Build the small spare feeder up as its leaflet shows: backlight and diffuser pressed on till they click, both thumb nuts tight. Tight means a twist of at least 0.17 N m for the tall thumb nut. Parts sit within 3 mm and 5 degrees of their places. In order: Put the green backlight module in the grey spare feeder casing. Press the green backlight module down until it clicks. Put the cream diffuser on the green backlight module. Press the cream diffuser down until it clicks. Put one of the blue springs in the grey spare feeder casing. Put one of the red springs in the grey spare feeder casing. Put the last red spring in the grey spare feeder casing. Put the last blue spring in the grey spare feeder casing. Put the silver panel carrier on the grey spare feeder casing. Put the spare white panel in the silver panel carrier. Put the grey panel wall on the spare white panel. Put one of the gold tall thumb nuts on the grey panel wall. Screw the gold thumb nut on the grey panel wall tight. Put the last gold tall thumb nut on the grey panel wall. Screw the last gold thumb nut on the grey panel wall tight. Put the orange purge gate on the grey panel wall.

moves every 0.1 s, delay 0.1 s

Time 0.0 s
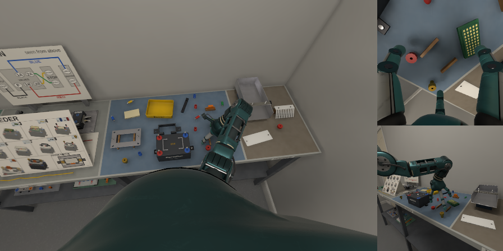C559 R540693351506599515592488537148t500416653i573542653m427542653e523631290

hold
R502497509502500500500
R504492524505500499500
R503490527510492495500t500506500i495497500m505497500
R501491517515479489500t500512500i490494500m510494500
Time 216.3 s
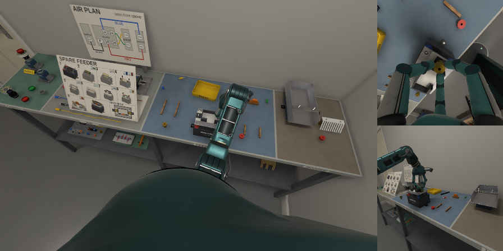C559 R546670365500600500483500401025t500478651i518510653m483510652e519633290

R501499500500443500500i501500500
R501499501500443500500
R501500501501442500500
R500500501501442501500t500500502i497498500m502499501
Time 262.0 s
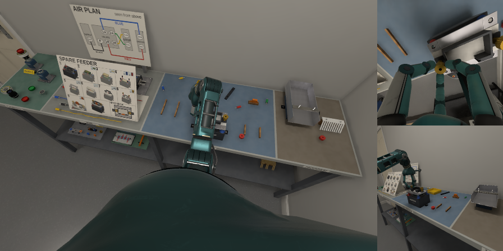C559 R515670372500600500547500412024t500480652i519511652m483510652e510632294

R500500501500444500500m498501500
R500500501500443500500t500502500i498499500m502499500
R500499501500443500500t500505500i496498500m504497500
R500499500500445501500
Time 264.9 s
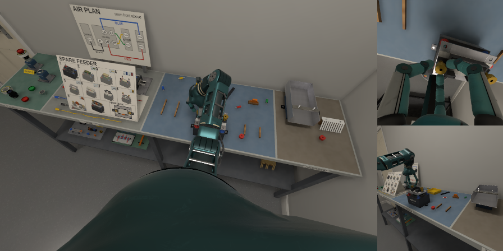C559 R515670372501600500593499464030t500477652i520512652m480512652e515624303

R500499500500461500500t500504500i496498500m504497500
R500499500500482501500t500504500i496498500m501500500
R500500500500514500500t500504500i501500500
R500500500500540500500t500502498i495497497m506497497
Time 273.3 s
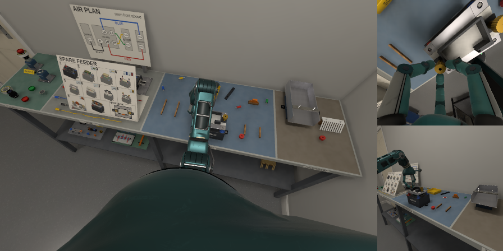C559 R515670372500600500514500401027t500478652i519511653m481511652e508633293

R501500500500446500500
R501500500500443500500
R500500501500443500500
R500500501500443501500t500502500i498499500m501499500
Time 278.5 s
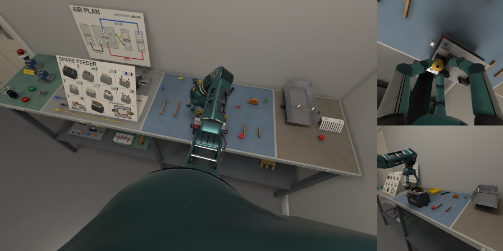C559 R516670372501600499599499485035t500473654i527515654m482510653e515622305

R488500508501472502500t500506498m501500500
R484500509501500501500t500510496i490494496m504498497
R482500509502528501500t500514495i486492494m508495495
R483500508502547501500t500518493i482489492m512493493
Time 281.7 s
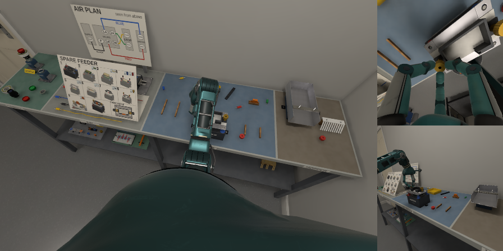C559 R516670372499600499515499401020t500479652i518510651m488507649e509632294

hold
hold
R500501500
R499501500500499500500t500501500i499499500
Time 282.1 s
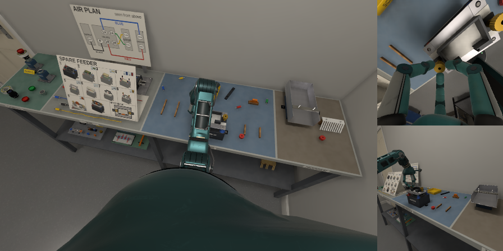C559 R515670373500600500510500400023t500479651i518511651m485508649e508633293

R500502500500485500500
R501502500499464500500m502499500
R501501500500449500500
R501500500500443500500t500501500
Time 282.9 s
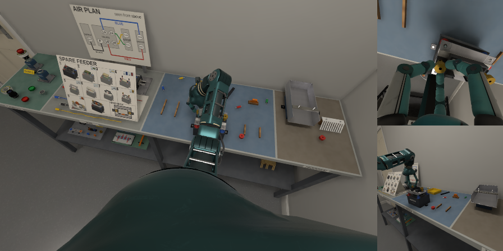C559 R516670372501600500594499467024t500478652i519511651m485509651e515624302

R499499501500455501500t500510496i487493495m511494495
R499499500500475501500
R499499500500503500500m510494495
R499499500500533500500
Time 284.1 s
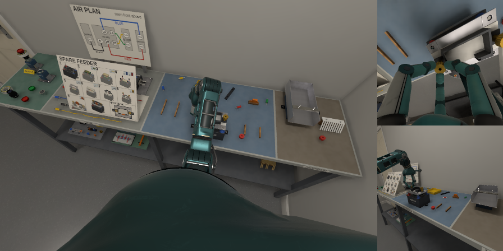C559 R515670372500600500526500403019t500481651i516509651m486508651e510632294

R500499500500497500500i501500500m499500500
R500500499499468500500t500498499i501501499m499501499
R500500500499449500500
R500500500500443500500
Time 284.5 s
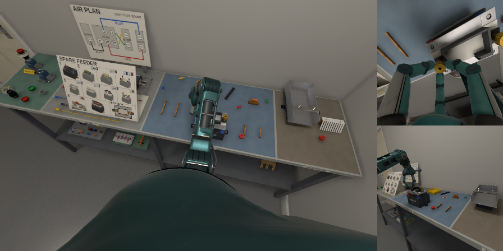C559 R515670372500600499541499409023t500479651i518510651m484509651e510632294

R500500501501443500500
R500500501500443501500t500497501i502501501m497502502
R500499501500443501500t500502501i503501501m500500502
R500499501500444500500t500507501i502501501
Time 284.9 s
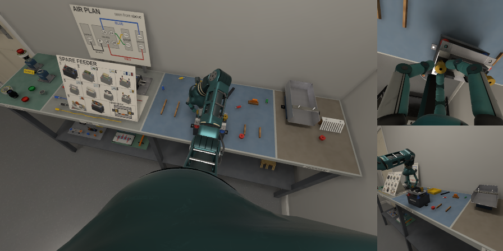C559 R515670372500600500595500468027t500477651i520511652m483510651e515624302

R500500500500456500500t500503501m503498501
R499499500500475501500t500504500m504498500
R500499500500504500500t500501499i497498499m504498498
R501500501500533500500t500505497i492495497m508495495
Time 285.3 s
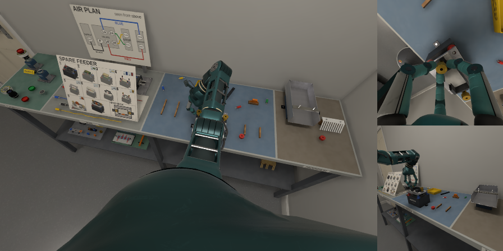C559 R515670372500600500598500518023t500483652i521512652m484509653e517614311

R501501501500551500500t500506497i491495496m510494494
R500501500500556500500t500507497i492495496
R500501501500557500500i493496497m507496497
R500501500500557500500i494496497m506496497
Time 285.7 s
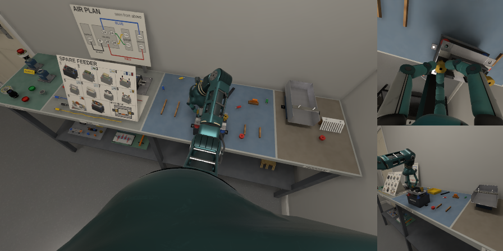C559 R515670372500600499587500451020t500482652i518510651m486508651e515624303

R500501500501558500500i494496497
R500501500501557499500t500508497i493495497m508495496
R501500500500545500500t500504499i496497499m503498499
R501499499500526500500t500500499i499500500m499500500
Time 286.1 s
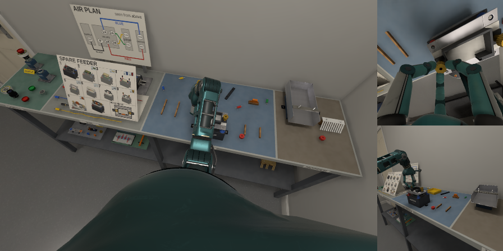C559 R515671373500600500526500403020t500482652i518511651m486508651e510632294

R501499499500511500500t500499499i500500499m499501500
Rt500499500i501501500m498501500
Rt500499500i502501500m498501500
hold
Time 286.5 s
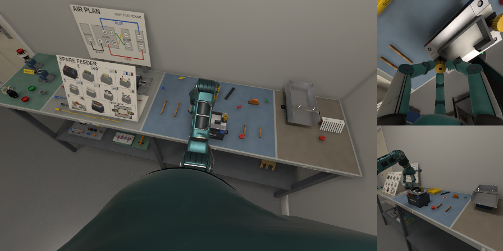C559 R515670372499600500510500401024t500479652i519511651m484509652e508633293

Ri500500499
R500500500500487499500t500500499i498499500
R500501500500467499500
R501501500500453500500
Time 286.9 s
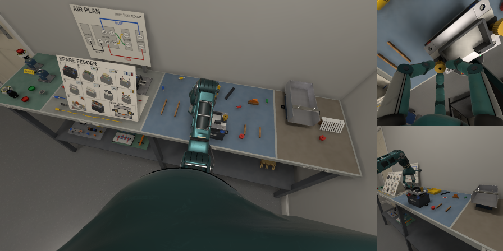C559 R515670372501600500523500403025t500479652i519511651m483510652e508633293

R501500500500448501500
R500500501500448501500
R500500501500448500500t500498501i502501501m499501501
R499500501500461500500t500502501i498499501m503498501
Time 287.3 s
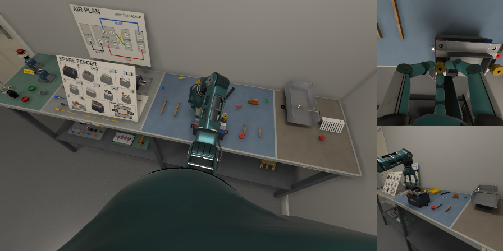C559 R515671372500600500582500443025t500479651i519511651m483510652e513628298

R499500500500481501500t500503501i502501501
R500500500t500504500m505497500
Rt500505500m500500499
Rt500505500
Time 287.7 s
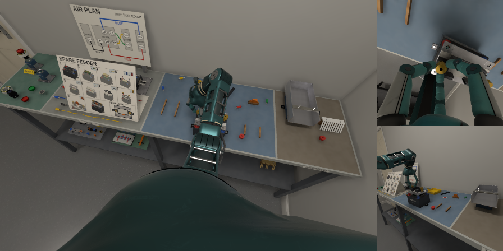C559 R515671372500600500594500466023t500481652i520512652m485509653e516623303

Rt500504498i494496497m508495496
Rt500511494i483490492m519489490
Rt500512493i483490492m519489490
Rt500514492i482490490m520488488
Rt500516491i479488488m522487486
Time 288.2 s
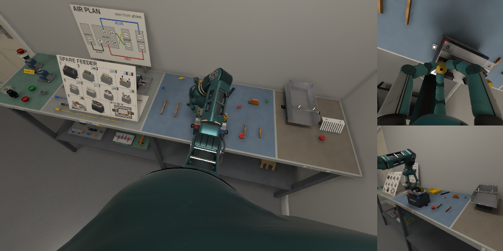C559 R515671372500600500594500466019t500484652i518511652m486508652e516623303

Rt500517491i477486486m525485484
Rt500519489i474485483m527484481
Rt500520488i473484482m528483479
R501500501500506500500i473484482m528483480
R501500501500516500500t500520489i473484482
R501500501500523500500
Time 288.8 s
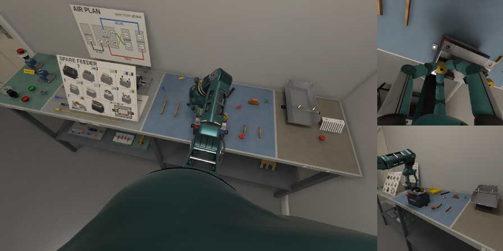C559 R515671372500600499592500461018t500485651i518511651m487508652e516623303

R501500501501526500500
R501501502501527499500
R502501502500527499500
R502501502500527500500
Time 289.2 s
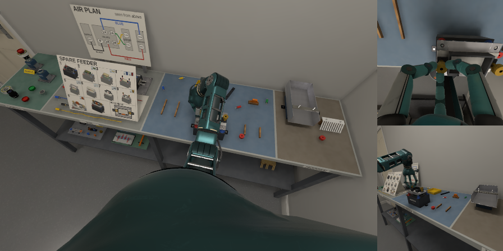C559 R515671373500600500573500431017t500484652i518510651m487507652e514628299

R501501502500527500500i474483483m527484480
R502501501500521500500i474483482m528483479
Rt500518489i473483482m528483479
R502501500501504500500i473483482
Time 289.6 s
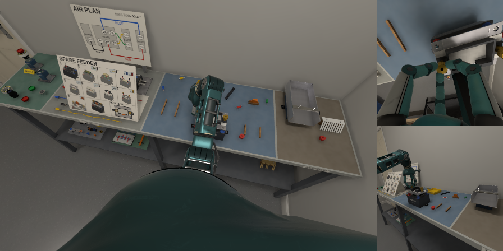C559 R515671373500600499549500413017t500485651i519511651m487507652e511630296

Ri473483482m527484479
Rt500518490i474483483m526485481
Rt500509496i487491494m513492493
Rt500499500i500500501m500500501
Ri501500500m499500500
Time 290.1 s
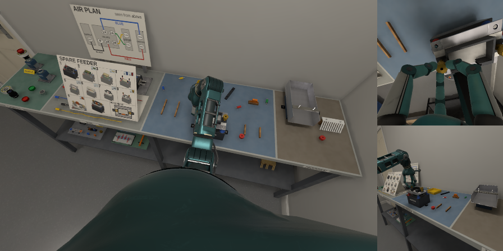C559 R515671373500600500548500412018t500484652i519511652m487507652e511631295

Rt500499500i501501500m499501500
Rt500499500i502501500m499500499
R501501500t500498499i503502500m499501499
Rt500498499i504502500m499501499
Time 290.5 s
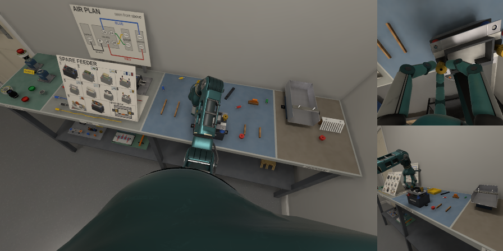C559 R515671373500600500547500412023t500481652i520511651m484509653e511631295

Ri504502500
Ri504502501
Ri502501501
R500500500i498499500
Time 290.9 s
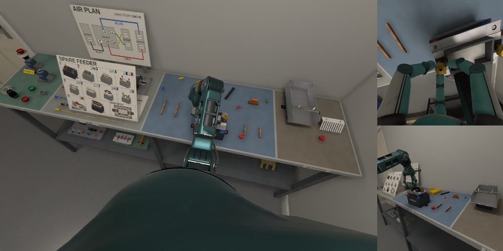C559 R515671373500600500547500412028t500480651i524514652m483510652e511631295

Ri496498500
Ri495497500
hold
hold
R500493500
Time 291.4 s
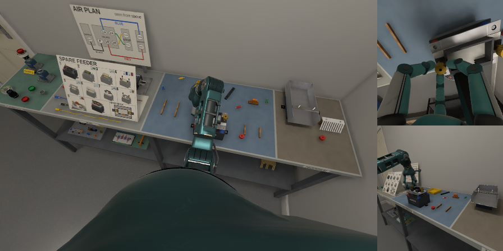C559 R515671373500600500547500412026t500480651i521512652m483510652e511631295

R499482500t500501500i497498499m501500500
R502479500505491498500t500495501i502501499m494504500
R505485499514478495500t500494501i504502500
R508492498520468493500t500494501
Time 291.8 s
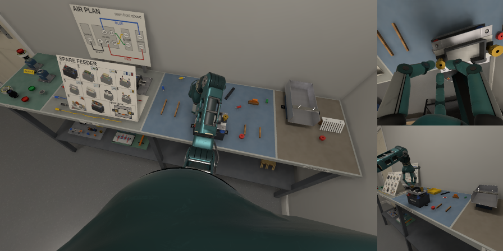C559 R516665373502600505555504416029t500477652i520512652m481511652e511630295

R509495498522465490500
R510497498521465486500
R509498499520466483500
R509498500518467480500
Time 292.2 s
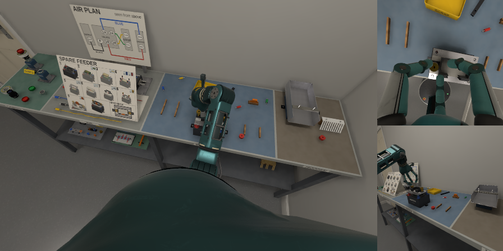C559 R520662373507592538589511455036t500473652i523513652m477513652e513636287

R509499500517467477500
R509499500515467474500
R510498500513468471500
R511498500511469468500
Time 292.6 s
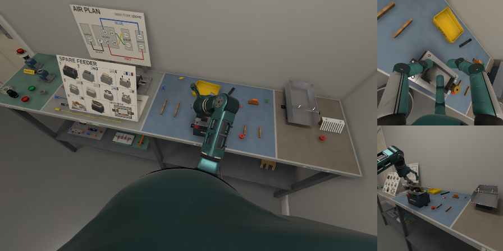C559 R524661374512577563599484501036t500473652i523513652m477513652e513639281

R511498500509470465500i501501500
R511498500505471463500
R511497500502471461500
R511497501498472459500
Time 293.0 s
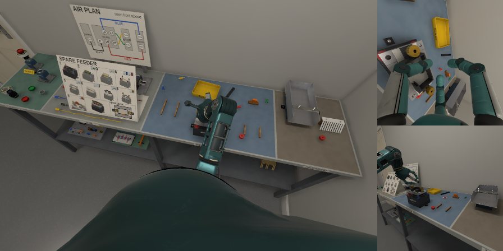C559 R529660374517562577570438535037t500473652i524514652m477513652e512640278

R511498501494472458500
R512499501492473458500
R513500500490473459500
R512500500489473459500
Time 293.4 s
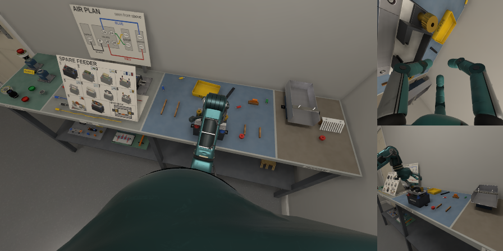C559 R534659374520557580506418557037t500473652i524514652m477513652e509640280

R512499500489473458500
R512500499488473458500
R513500499488473458500
R513500499488473458500
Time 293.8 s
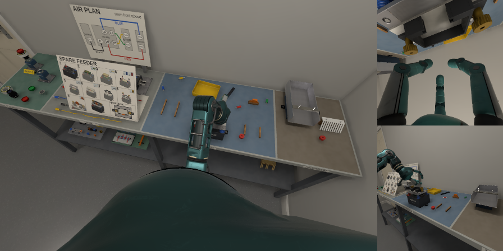C559 R539659374523558578440445558037t500473652i524514652m477513652e506640279

R513500499488473459500
R512500499487473459500
R512500499487473459500
R512500499487473459500
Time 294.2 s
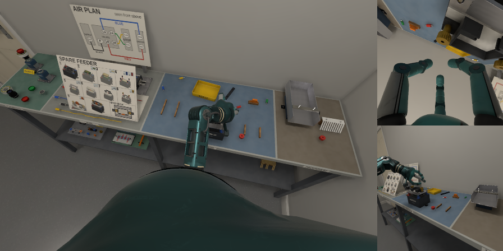C559 R545659373526558577405501531037t500473652i524514652m477513652e504643272

R513500498487473459500
R513501498486473460500
R513503498486473461500
R510502499490479470500
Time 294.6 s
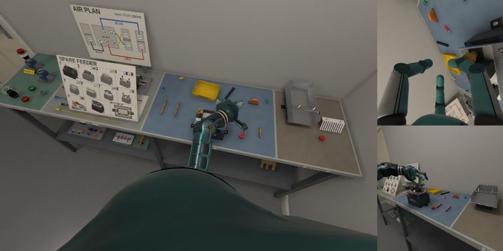C559 R550659373530558576418556488037t500473652i524514652m477513652e504645264

R504501499496490485500
hold
R499499500500500500500
hold
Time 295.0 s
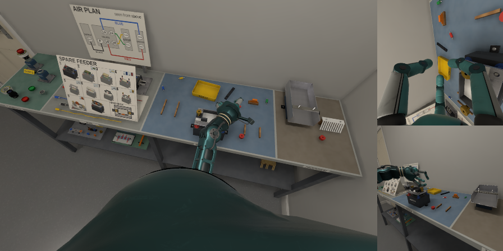C559 R552660372531557576434570474037t500473652i524514652m477513652e505646261

hold
hold
B503500497
B513500491
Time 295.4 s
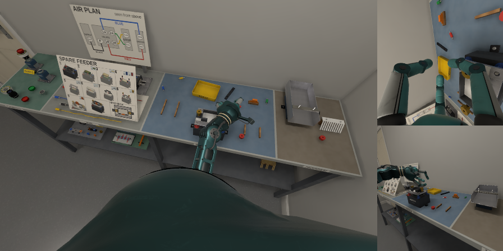C559 R552660372531558576434570474037t500473652i524514652m477513652e505646261

R500501501 B526500481
B538499472
B549498464
R501503504 B558498459
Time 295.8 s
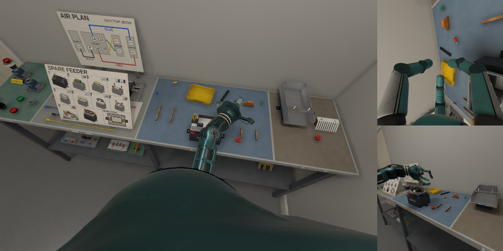C559 R552660373531557576434570474037t500473652i524514652m477513652e505646260

B564498455
B567497451
R501500500 B567497450
B565497453
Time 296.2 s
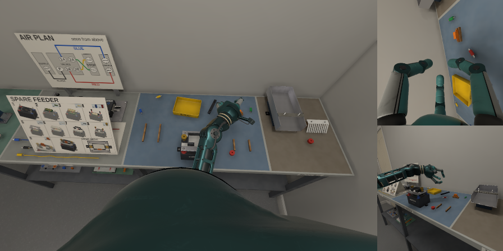C559 R552660372531558576434570474037t500473652i524514652m477513652e505646257

B560498457
B552498462
B542499469
R500498497 B531499478
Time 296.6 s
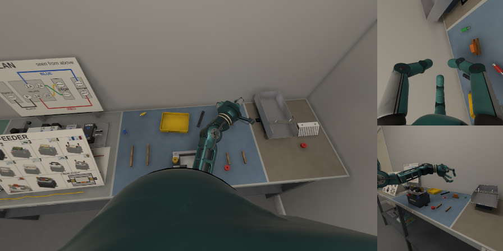C559 R552660372531558576434570474037t500473652i524514652m477513652e505646257

B517500488
R499497497
hold
hold
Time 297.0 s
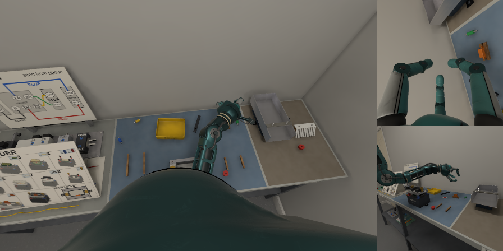C559 R552660372531558576434570474037t500473652i524514652m477513652e505646260

hold
hold
R500502502
hold
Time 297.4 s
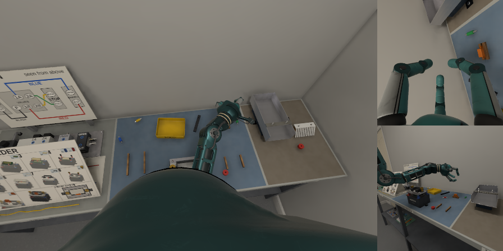C559 R552660372531558576434570474037t500473652i524514652m477513652e505646261

hold
hold
hold
R501521501495500502500
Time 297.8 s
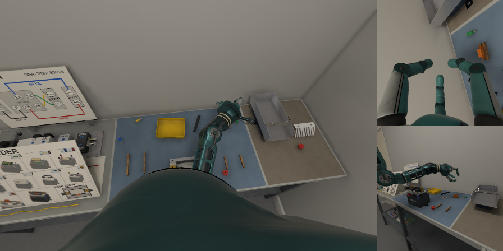C559 R552660373531557576434570474037t500473652i524514652m477513652e505646261

R503541501488500505500
R504544501481501508500
R503535502476501510500
R500527503473500511500
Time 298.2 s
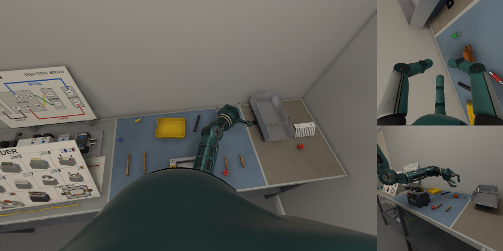C559 R553674372526573563428558462037t500473652i524514652m477513652e506645264

R499524503472499511500
R500521503472499511500
R501520503472499511500
R501518503472500511500
